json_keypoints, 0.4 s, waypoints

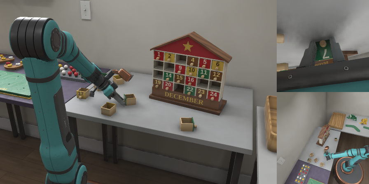R 528 56 17, 46 -47 -75, 72 70 0, 31. Base. Camera -515 -685 671, 77 47 -43, 52 -85 1
{"arm": {"points": [473.0, 112.3, 107.8, 509.7, 38.1, 17.3, 546.0, 73.2, 17.3]}, "base": [0.0, 0.0, 0.000]}

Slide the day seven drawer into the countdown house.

{"arm": {"points": [473.4, 112.2, 107.7, 517.7, 45.4, 17.2, 538.4, 65.5, 17.1]}, "base": [-0.1, -0.2, 0.000]}
